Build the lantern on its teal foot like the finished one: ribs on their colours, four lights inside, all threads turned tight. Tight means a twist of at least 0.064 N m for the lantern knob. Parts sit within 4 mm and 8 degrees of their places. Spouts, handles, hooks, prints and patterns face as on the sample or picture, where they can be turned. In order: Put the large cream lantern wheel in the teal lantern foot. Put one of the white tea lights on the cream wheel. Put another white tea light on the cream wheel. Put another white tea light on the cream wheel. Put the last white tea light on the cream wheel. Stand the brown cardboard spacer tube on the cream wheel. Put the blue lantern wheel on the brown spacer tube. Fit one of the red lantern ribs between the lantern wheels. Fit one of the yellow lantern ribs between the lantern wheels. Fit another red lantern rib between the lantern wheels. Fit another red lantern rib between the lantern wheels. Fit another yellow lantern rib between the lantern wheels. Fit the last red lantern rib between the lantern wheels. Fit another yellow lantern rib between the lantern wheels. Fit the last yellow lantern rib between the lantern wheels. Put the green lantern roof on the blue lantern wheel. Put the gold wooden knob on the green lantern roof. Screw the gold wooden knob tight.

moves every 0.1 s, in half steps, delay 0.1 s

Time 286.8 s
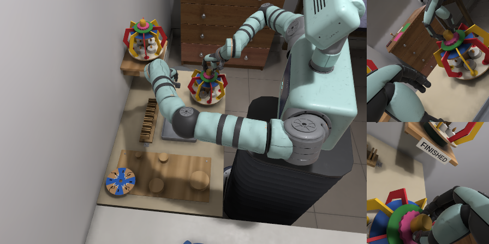C554 R528724482500600499427501569020t511521604i518555606m503553605e593679525 L487715451503600503471503404061t513497605i518424605m503424605e503659361

R501498496502502500500
hold
hold
Rt503511498i499492498
R501496496500496500500t501505499i500497499m500499499
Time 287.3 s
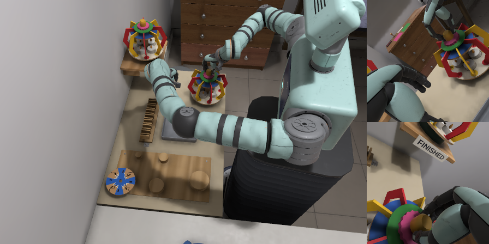C554 R528724482500600500429500571020t512521604i518555606m503553605e591680524 L487715451503600503471503404061t513497605i518424605m503424605e503659361

R501496496500484500500t500499500i500501500m500501500
R501496496500468500500t500499500
R501494496500440500500t500498500i500501500m500502500
R502496498500416500500t500498500i500502500m500502500
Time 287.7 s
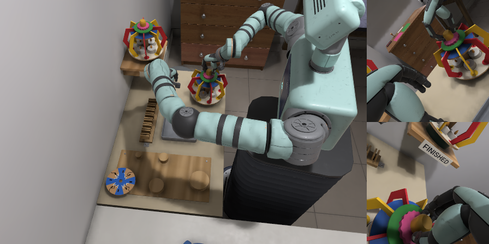C554 R528724481500600500421500561023t511520604i518557606m503554605e594678525 L487715451503600503471503404061t513497605i518424605m503424605e503659361

R502496498500404502500t500496500i500505500m500504500
R501496496500400500500t501497500m500506500
R501496496498400500500t501500500i500502500
R502496498498402500500m500502500
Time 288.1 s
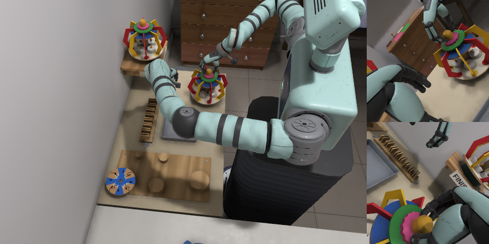C554 R528724481501600501400501496031t511517604i518561606m503559605e605664530 L487715451503600503471503404061t513497605i518424605m503424605e503659361

R500496500498406500500
R498496500498408500500
R500494498498406500500
R501494496498402500500
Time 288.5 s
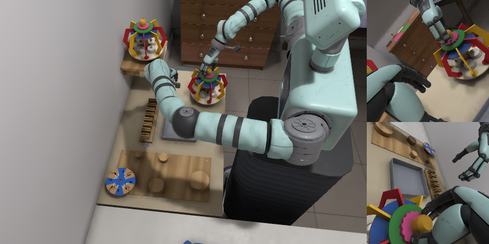C554 R528724481501600501428501431031t512518604i518561606m503561605e604655531 L487715451503600503471503404061t513497605i518424605m503424605e503659361

R503496495498400500500
R503496495500400500500
R501496496500400500500
R502496498502402500500
